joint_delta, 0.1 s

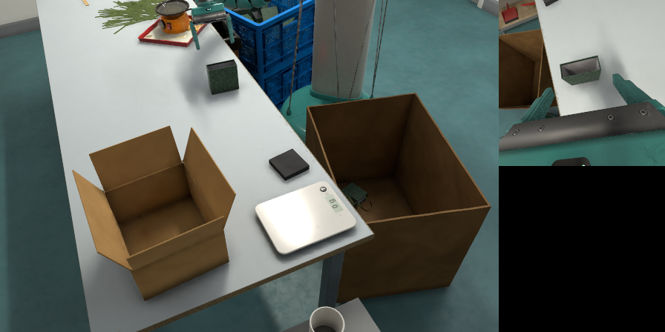R joints 15 16 29 27 96 -36 163, 655 -283 901, 51 39 -77, 62 -78 1, 110. Torso joints 507. Camera 1846 379 1667, -63 -30 -71, -38 92 -6

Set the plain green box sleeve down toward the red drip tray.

R510503498500511496504500
